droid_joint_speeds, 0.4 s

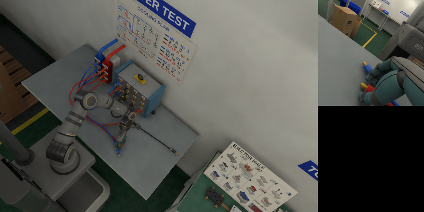R joints -22 62 -39 95 14 72 163, 361 -127 18, -6 -27 -96, -100 -1 7, 24, tips 13 21 105, 18 57 105, 3 58 105. Torso joints 576. Base. Camera -75 -430 1392, 50 19 -84, 61 -77 19

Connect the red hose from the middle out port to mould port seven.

[-0.10, -0.01, 0.00, 0.03, 0.06, 0.02, 0.05, 0.70, 0.000, 0.000, 0.000, 0.000, 0.000, 0.000, 0.000, 0.000, 0.000, -0.003, 0.000, 0.000, 0.000]
